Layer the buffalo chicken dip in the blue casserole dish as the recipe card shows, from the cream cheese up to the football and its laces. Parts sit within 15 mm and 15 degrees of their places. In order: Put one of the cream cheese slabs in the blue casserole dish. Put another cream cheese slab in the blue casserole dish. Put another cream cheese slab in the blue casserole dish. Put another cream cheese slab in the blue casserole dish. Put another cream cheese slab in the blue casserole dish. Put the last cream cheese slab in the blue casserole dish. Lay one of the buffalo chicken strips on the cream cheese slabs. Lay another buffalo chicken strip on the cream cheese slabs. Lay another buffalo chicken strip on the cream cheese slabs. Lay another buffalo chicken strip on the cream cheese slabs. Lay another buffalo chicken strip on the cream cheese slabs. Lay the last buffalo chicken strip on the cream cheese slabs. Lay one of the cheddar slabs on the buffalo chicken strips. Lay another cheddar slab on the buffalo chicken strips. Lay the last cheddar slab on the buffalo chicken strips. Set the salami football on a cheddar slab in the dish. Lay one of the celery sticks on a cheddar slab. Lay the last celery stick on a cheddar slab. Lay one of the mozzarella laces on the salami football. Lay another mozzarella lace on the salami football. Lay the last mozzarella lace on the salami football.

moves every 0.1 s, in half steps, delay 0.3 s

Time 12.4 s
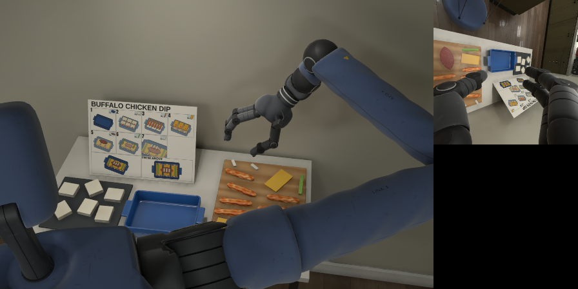C544 R515727490436577490423438516076t500450677i515548678m485548678e620665399

R410542518488500506500e465554572
R399544520487500505500e459554581
R406538517489500504500e459548569
R411530510491498502500e459540560
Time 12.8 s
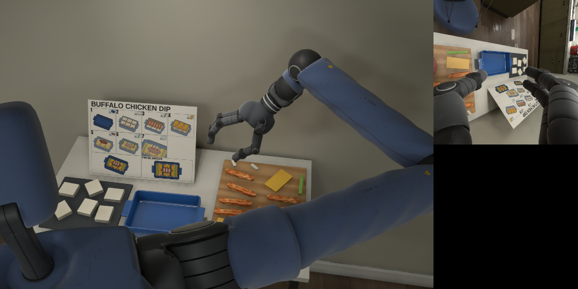C544 R502735494432572486427435521076t500450677i515548678m485548678e617677408

R412526506494498501500e459528562
R410524506494498501500e454528567
R408520505492496498500e447526568
R407520503493496496500e445516567
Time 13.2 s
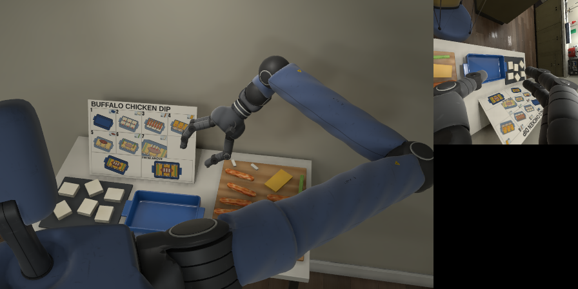C544 R481744498430569479428436526076t500450677i515548678m485548678e607688425

R407518501495496497500e446510564
R408514499495496497500e442508565
R410512498495496495500e440500564
R413512496498496491500e438496562
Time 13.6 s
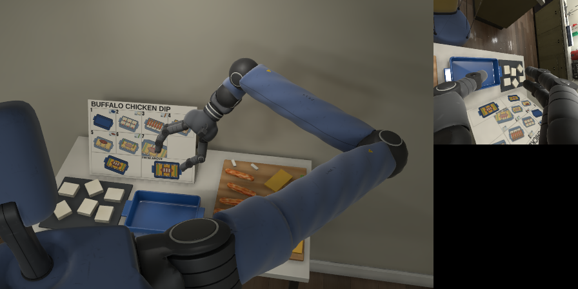C544 R461750499432568472426438528076t500450677i515548678m485548678e595693441

R415510495498494491500e435494561
R415508493498494491500e433486560
R418508491500496490500e434482556
R422506490501496488500e432476554
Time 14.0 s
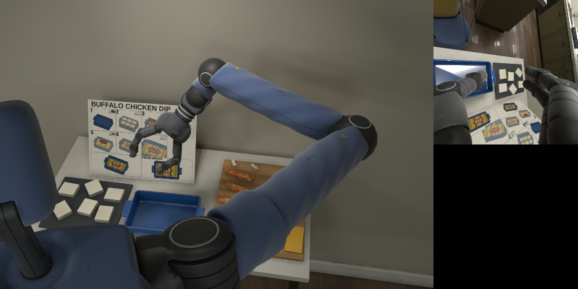C544 R441753499437570467423443527076t500450677i515548678m485548678e581694456

R429506490501496488500e433472550
R432506490503496488500e434470546
R434506491503496488500e432466544
R438504492505496487500e431464541
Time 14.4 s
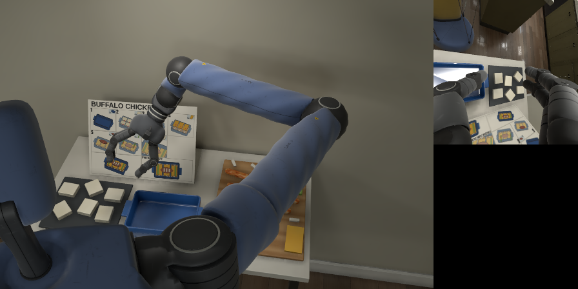C544 R424756498444574464417450525076t500450677i515548678m485548678e565690469

R442504493506496485500e430462537
R448504492506498485500e432456536
R452502493508498485500e436454528
R456502496508498485500e434454530
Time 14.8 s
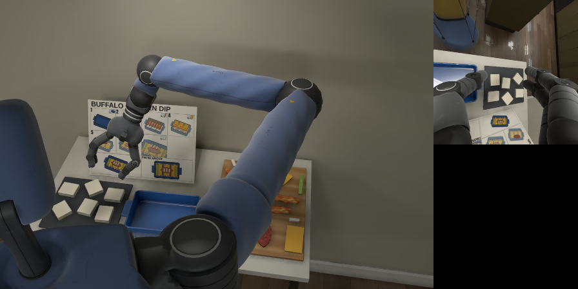C544 R410758497453580463412458521076t500450677i515548678m485548678e550682479

R460502497508498485500e434454526
R464502498509498486500e436456520
R467500501509498486500e436452518
R470500503509500488500e443452514
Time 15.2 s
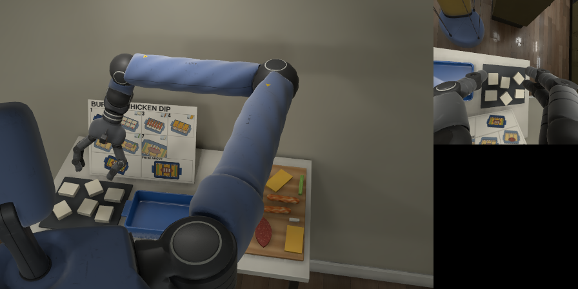C544 R401760497463586466407467518076t500450677i515548678m485548678e535672486

R474500504509500488500e446454510
R479498503511500486500e440456509
R480496506511500486500e445456508
R482496508511500488500e450456505
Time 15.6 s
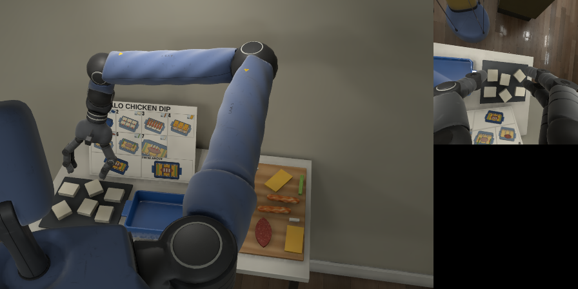C544 R394761498472592471404475515076t500450677i515548678m485548678e521661490

R486498509511502488500e448460502
R488494509511502488500e451462501
R489494510511500490500e457460498
R491494510511500490500e460462497
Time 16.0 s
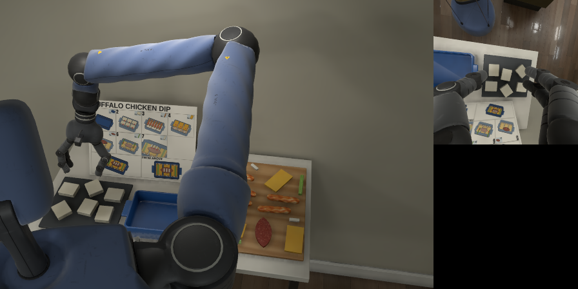C544 R390761500481596479402483514076t500450677i515548678m485548678e509651492

R491492512511502490500e460466497
R491492510511502490500e460470497
R493492511510500492500e464472496
R495492511508500494500e468474495
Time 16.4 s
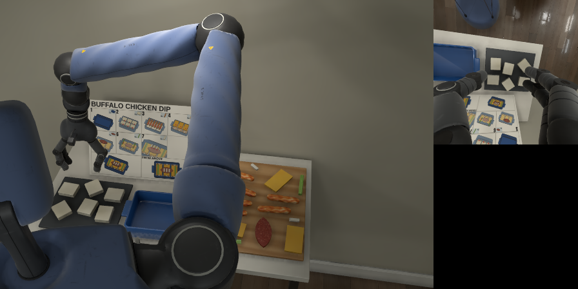C544 R389760504488598486401490514076t500450677i515548678m485548678e500642491

R496492509508502494500e470476495
R496492509508502494500e472478496
R498492510508502494500e474484496
R496492507507500496500e479484495
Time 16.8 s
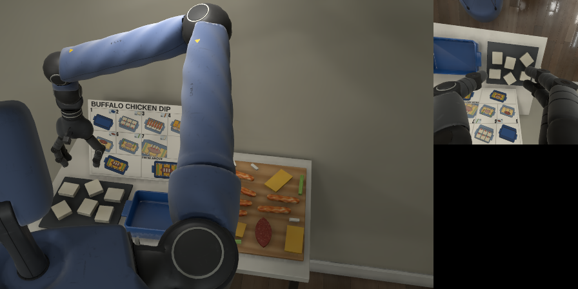C544 R388759507494599492401495514076t500450677i515548678m485548678e492635490

R499494506505500495500e481486495
R499492504505502497500e484488496
R497494503505502497500
R498494501
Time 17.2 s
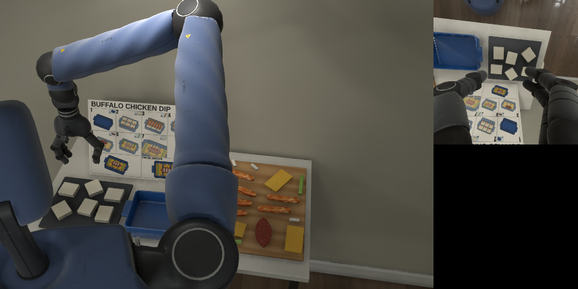C544 R388758509497600496401498515076t500450677i515548678m485548678e487630489

R498496500502500499500
hold
hold
hold
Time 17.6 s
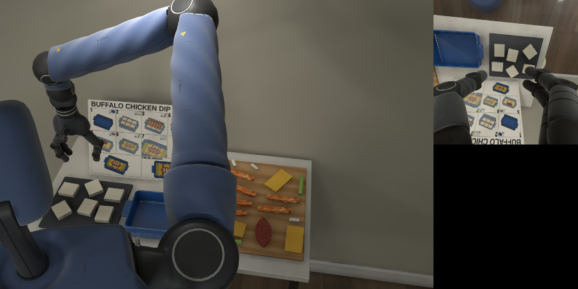C544 R387757511499600499401500516076t500450677i515548678m485548678e484627488

hold
R491510496500506500500
R479528495500512498500
R463550493500522498500e457544510
R450566493502532500500e448560513
R445578491502536500500e446570512
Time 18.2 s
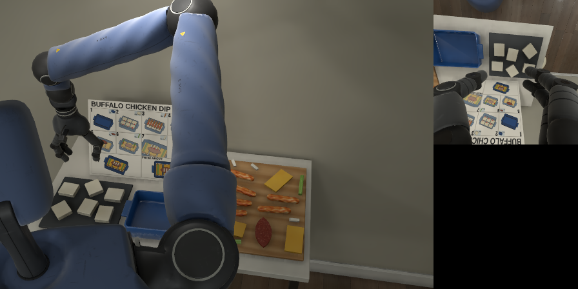C544 R387757511500600500401500516076t500450677i515548678m485548678e483628488

R445580491502536500500e444574510
R445580491502538500500e443580507
R445580491502538500500e446580504
R443582491501538502500e443582499
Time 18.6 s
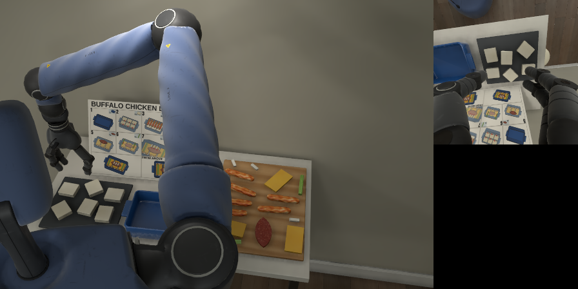C544 R377772510501600500408501538076t500450677i515548678m485548678e472639490

R443582491501536502500
R446584492502534500500
R451580491502532500500
R465562492502522500500e460560489
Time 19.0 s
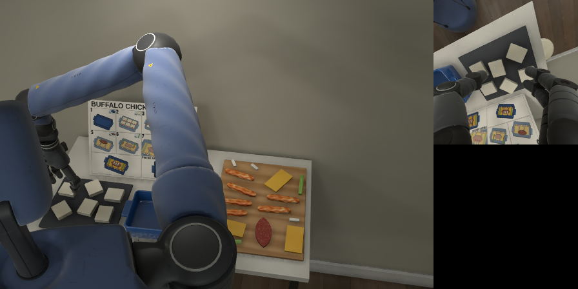C544 R365791509501600499423501563076t500450677i515548678m485548678e459656491

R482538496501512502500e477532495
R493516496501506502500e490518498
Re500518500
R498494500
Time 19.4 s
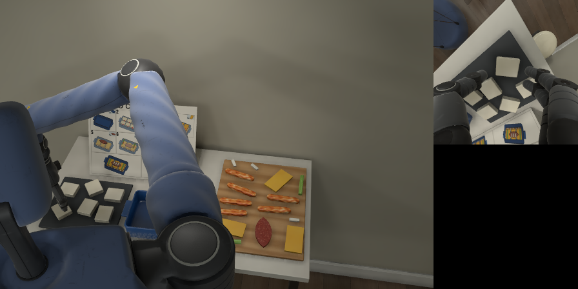C544 R356807508501600499438502578076t500450677i515548678m485548678e448672489

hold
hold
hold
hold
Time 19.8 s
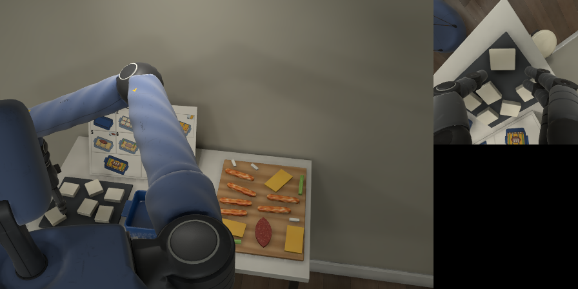C544 R355811508500600499441501581076t500450677i515548678m485548678e448674489

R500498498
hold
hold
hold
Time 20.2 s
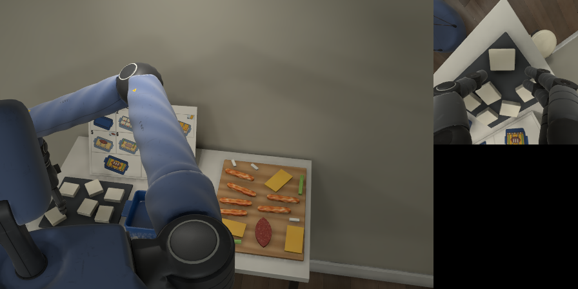C544 R354811508500600499441501581076t500450677i515548678m485548678e448674489

R491506486502496500500
R484516472502490500500
R482532469500490500500
R485544474500492500500t500504500i500496500m500496500
R491542484t500505500i500495500m500495500e481530492
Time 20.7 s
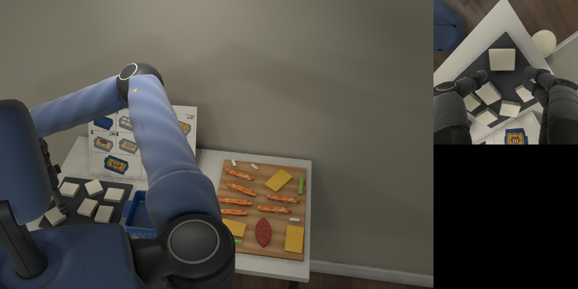C544 R354811507500600500440500580076t500450677i515548678m485548678e448674489

R497528493t500505500i500495500e485518494
R500510498t500505500i500495500m500495500e490510498
Rt500505500i500495500m500495500e496508499
Rt500505500i500495500m500495500
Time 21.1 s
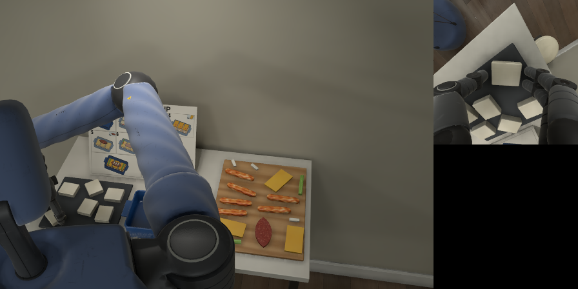C544 R351820502500600500435500576071t500453677i515546678m485546678e443680487

Rt500501500i500495500m500495500
R498490500t500503500i500498500m500498500
R499478498t500507498i500496499m500496499
R503456497500498500500t500512498i500494499m500494499
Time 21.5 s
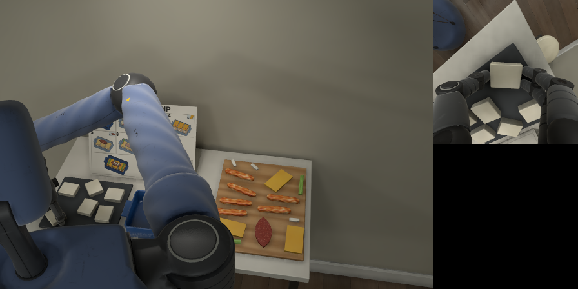C544 R351822502500600500435500576062t500457677i515541678m485541678e443681487

R511436496
R534424494500492498500t500511498i500492499m500492499
R560424489500486498500e558438517
R586448485500482500500i500491498m500491498e578446518
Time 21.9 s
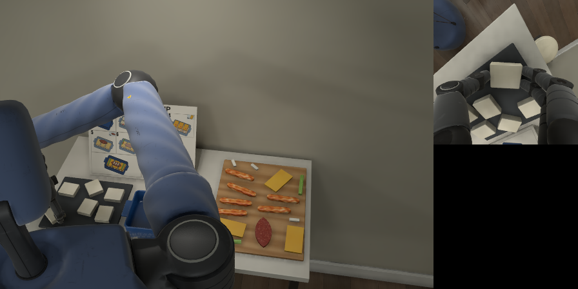C544 R352817502500600500435500576060t500458677i515541678m485541678e445678488

R603478483498478500500e591468517
R611496483498476500500e593482515
R611502483499476498500e592486511
R608502484499478498500e591484507
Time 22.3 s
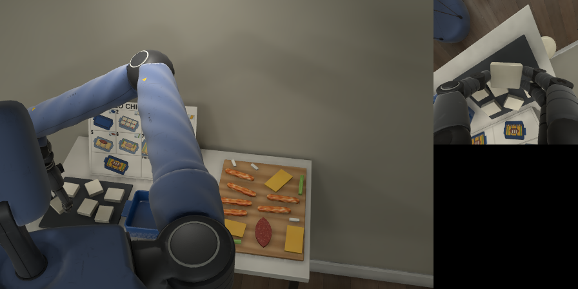C544 R364803500500600501428499569059t500459676i515541678m485541678e459665491

R610508478499478498500e594488503
R609500482498478500500e597486500
R609500482498476500500e591488496
R611504483499476498500e594490493
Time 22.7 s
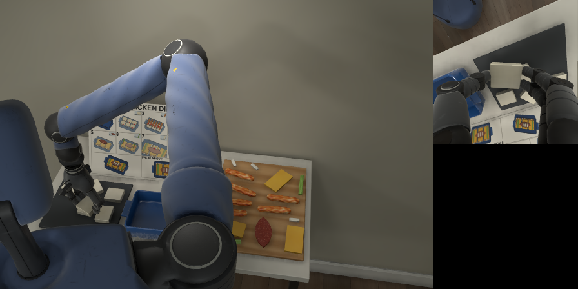C544 R389804496500600501417499555059t500459677i515540678m485540678e480660494

R607502482500478498500e591490490
R607502482500478498500e591492486
R608502484498478500500e601496480
R605504483498478500500e619530474
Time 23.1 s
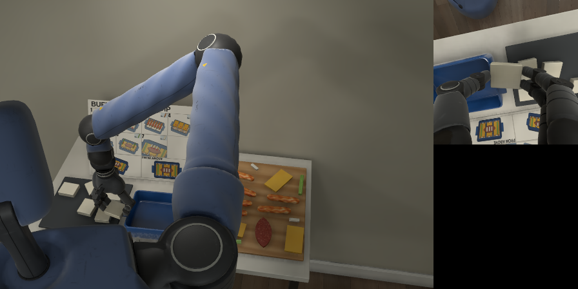C544 R413804493500600501408499539059t500459677i515540678m485540678e501656493

R594500483500480500500e627556468
R573502486500484498500e595544473
R547502490500490498500e549518483
R517498496e520504492
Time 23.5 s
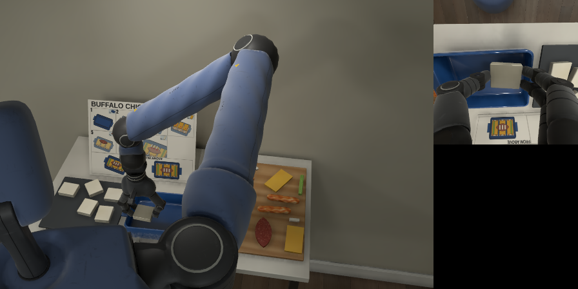C544 R437805489499600500403499523059t500459677i515540678m485540678e525657489

Re507504497
hold
hold
hold
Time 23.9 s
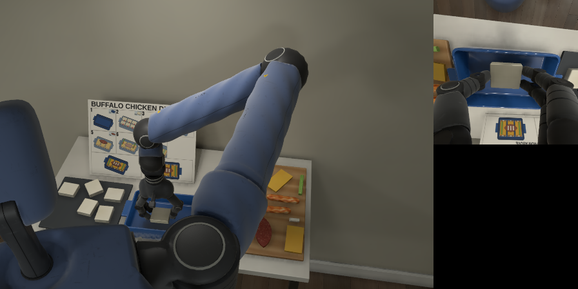C544 R449806487499600501401499515059t500459677i515540678m485540678e539662484

R500496498
R500496498
R500496498
hold
